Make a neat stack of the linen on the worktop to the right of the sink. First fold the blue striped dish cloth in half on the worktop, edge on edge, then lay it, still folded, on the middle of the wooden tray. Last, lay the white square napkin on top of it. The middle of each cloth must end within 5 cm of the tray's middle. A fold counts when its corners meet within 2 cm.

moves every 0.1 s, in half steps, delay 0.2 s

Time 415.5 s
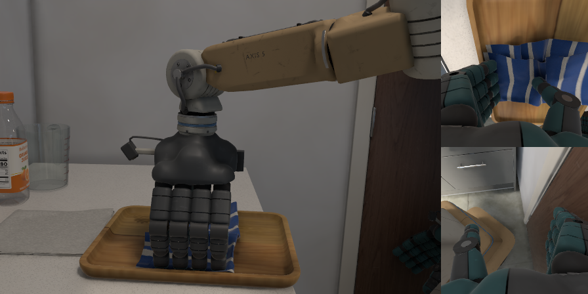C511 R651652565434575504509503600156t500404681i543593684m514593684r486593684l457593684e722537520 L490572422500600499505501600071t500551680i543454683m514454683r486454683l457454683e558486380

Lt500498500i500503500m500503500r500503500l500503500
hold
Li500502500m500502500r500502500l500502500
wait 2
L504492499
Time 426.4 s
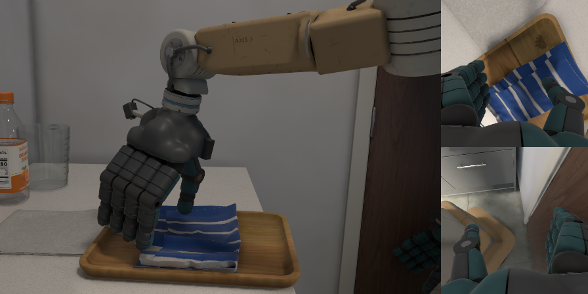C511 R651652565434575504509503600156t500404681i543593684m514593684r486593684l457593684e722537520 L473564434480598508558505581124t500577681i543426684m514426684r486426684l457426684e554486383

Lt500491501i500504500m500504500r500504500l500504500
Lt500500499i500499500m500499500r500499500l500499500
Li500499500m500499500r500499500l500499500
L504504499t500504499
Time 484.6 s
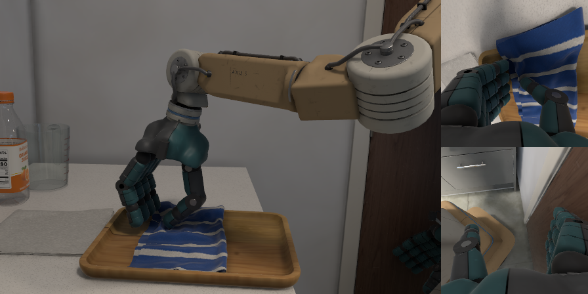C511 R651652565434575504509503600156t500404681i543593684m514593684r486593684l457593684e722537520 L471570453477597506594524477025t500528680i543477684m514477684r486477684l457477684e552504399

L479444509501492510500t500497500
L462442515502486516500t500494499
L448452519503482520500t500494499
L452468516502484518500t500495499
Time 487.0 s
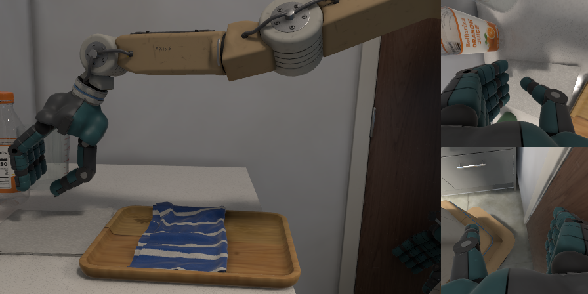C511 R651652565434575504509503600156t500404681i543593684m514593684r486593684l457593684e722537520 L415562464453588506588547505025t500527680i543476684m514476684r486476684l457476684e527487446

L508508499
hold
hold
hold
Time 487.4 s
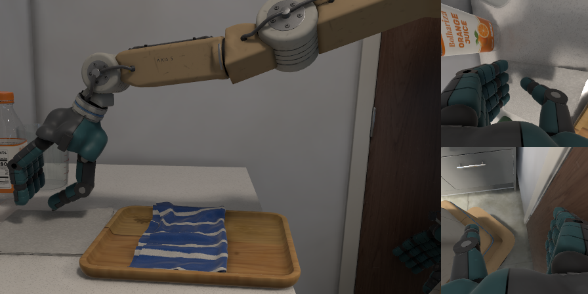C511 R651652565434575504509503600156t500404681i543593684m514593684r486593684l457593684e722537520 L415567464451587506587549506025t500527680i543476684m514476684r486476684l457476684e527488448

hold
L508496499
L508500499
L508502501
L508502501500500502500
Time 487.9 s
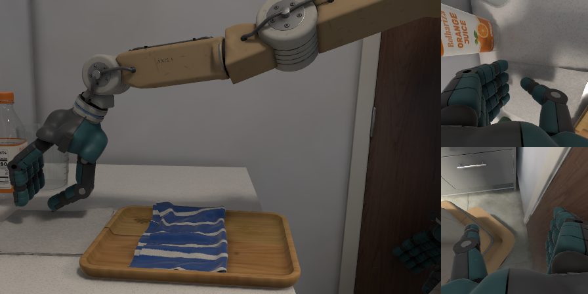C511 R651652565434575504509503600156t500404681i543593684m514593684r486593684l457593684e722537520 L415568464451587505587549506025t500527680i543476684m514476684r486476684l457476684e527487449

L510504499501500504500
L510506497
L510506497500500502500
L508502503501500504500
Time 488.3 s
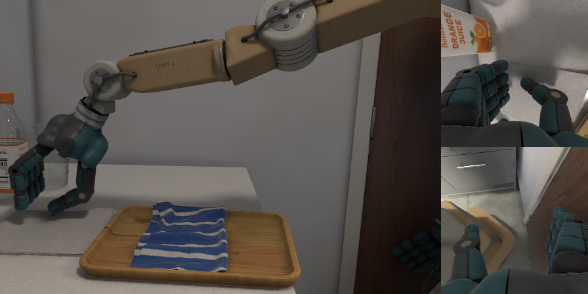C511 R651652565434575504509503600156t500404681i543593684m514593684r486593684l457593684e722537520 L415570463450586506586550506025t500527680i543476684m514476684r486476684l457476684e527487450

L510506501
L510492499e497498506
Le505512491
hold
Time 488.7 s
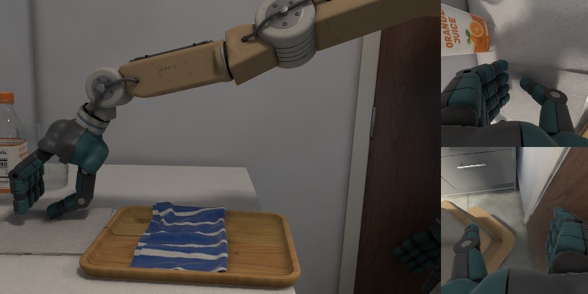C511 R651652565434575504509503600156t500404681i543593684m514593684r486593684l457593684e722537520 L415571464449586506586551506024t500526680i543476684m514476684r486476684l457476684e527486451

hold
L508492501
hold
hold
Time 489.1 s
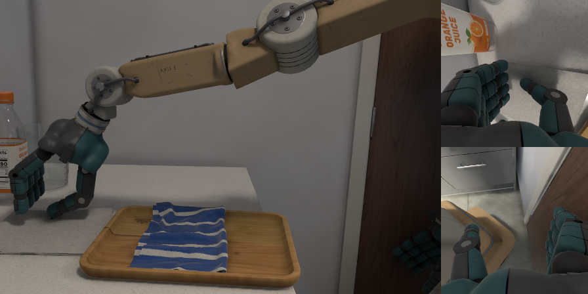C511 R651652565434575504509503600156t500404681i543593684m514593684r486593684l457593684e722537520 L415571464449586506586551506024t500526680i543476684m514476684r486476684l457476684e527488450

L510494503
L512496513
L515498524500502502500
L519496540502504500500
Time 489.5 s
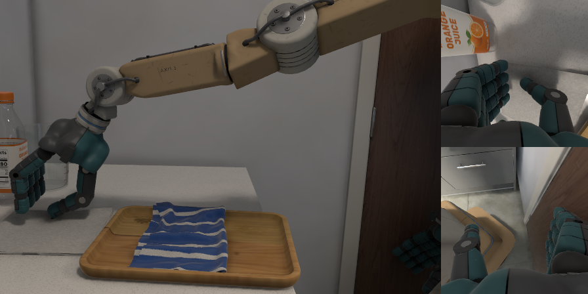C511 R651652565434575504509503600156t500404681i543593684m514593684r486593684l457593684e722537520 L415571465448585506586551506024t500526680i543476684m514476684r486476684l457476684e528489450

L521498550501504496500
L519496556501504496500t500502501
L522496558501504496500t500503501
L523496554503504496500
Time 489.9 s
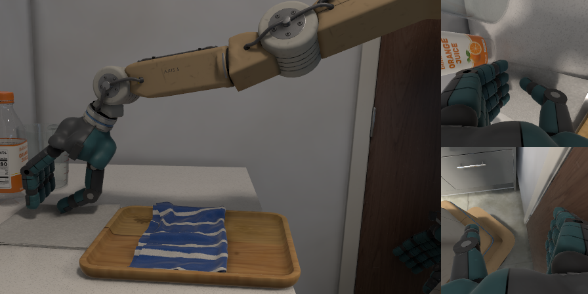C511 R651652565434575504509503600156t500404681i543593684m514593684r486593684l457593684e722537520 L418572475450586508587550504023t500525680i543476684m514476684r486476684l457476684e529490454

L525496553504504498500
L525496553502504498500t500504501
L525496553502504498500
L525496555504504498500
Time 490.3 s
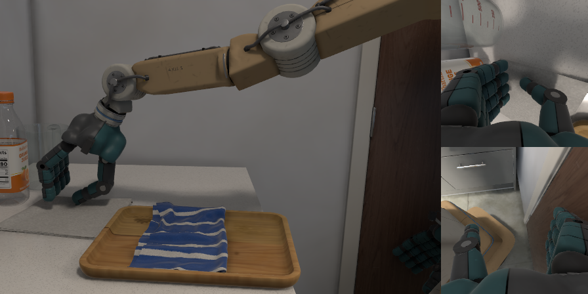C511 R651652565434575504509503600156t500404681i543593684m514593684r486593684l457593684e722537520 L421572487453587511588547502023t500525680i543476684m514476684r486476684l457476684e530491458

L525496553503504496500
L525496551t500504502
L527498551502504498500
L523498537t500504502
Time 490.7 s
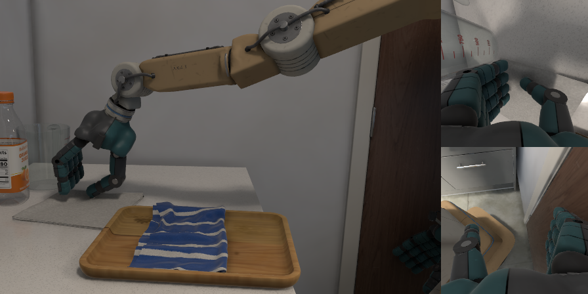C511 R651652565434575504509503600156t500404681i543593684m514593684r486593684l457593684e722537520 L425571500455588514589545500024t500526680i543476684m514476684r486476684l457476684e530490464

L517498526502502498500
L511498511t500505501
hold
hold
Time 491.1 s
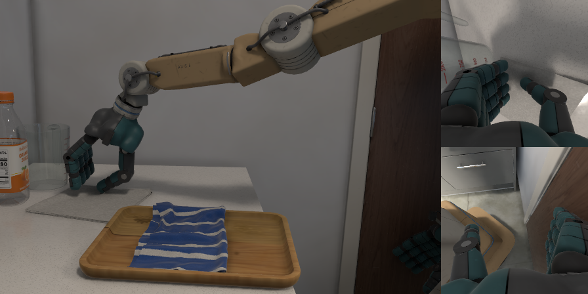C511 R651652565434575504509503600156t500404681i543593684m514593684r486593684l457593684e722537520 L428571506457589515590544499024t500526681i543476684m514476684r486476684l457476684e531489468

L511498509502500502500t500506501i500498500m500498500r500498500l500498500
L517496524502502502500t500507501
L522494544502504502500t500509501i500496500m500496500r500496500l500496500
L525494555502506502500i500498500m500498500r500498500l500498500
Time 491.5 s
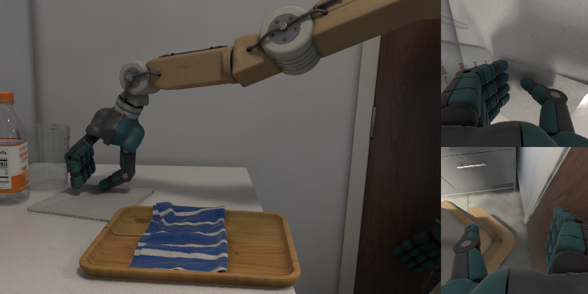C511 R651652565434575504509503600156t500404681i543593684m514593684r486593684l457593684e722537520 L428571509457589516590544499027t500528681i543475684m514475684r486475684l457475684e532491467

L527494555t500511500i500495500m500495500r500495500l500495500
L530496549500504498500t500508500i500498500m500498500r500498500l500498500
L531496538499502496500t500512500i500494500m500494500r500494500l500494500
L530496526499500492500t500509500i500497500m500497500r500497500l500497500
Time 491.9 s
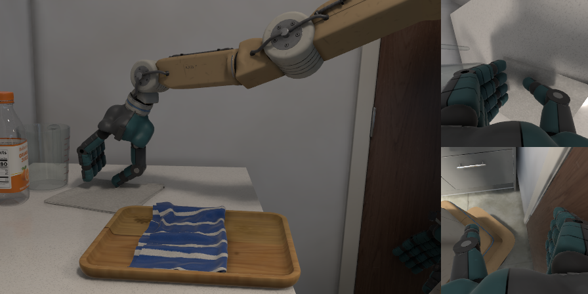C511 R651652566434575504509503600156t500404681i543593684m514593684r486593684l457593684e722537520 L433570521457589518590544496037t500534680i543471684m514471684r486471684l457471684e534492473

L530496516499498490500t500513500i500493500m500493500r500493500l500493500
L531496508497496490500t500509500i500497500m500497500r500497500l500497500
L533498502496496488500t500512500i500493500m500493500r500493500l500493500
L534498498496496488500i500496500m500496500r500496500l500496500
